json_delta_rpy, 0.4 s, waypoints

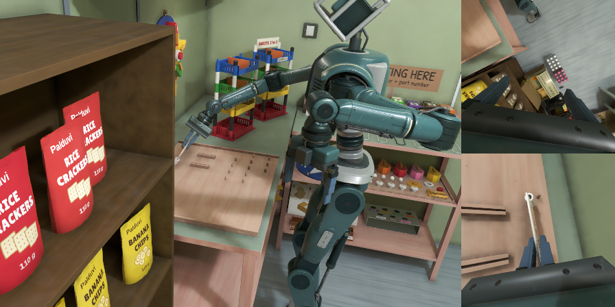R 641 -66 881, 42 51 -75, 85 7 53, 9. L 121 558 1113, 1 0 -100, -79 61 -1, 110. Base. Camera 143 1417 1580, 18 -89 -42, -97 -23 7

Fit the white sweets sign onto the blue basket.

{"right": {"position": {"x": 0.0, "y": 0.0, "z": 5.4}, "rotation": {"roll": 0.0, "pitch": 0.0, "yaw": -0.3}, "grip": 0.00}, "base": {"forward": 0.0, "left": 0.2, "turn_left": 0.0}}
